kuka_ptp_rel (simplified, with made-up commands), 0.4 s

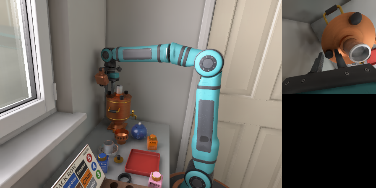R joints -9 1 96 0 83 -94, 666 93 242, 0 0 -100, -97 -23 0, 34. Camera -66 806 558, 54 -79 -30, -81 -58 8

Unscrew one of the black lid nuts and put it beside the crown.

PTP_REL {A1 -0.06, A2 0.11, A3 -0.09, A4 -0.10, A5 0.20, A6 7.17}
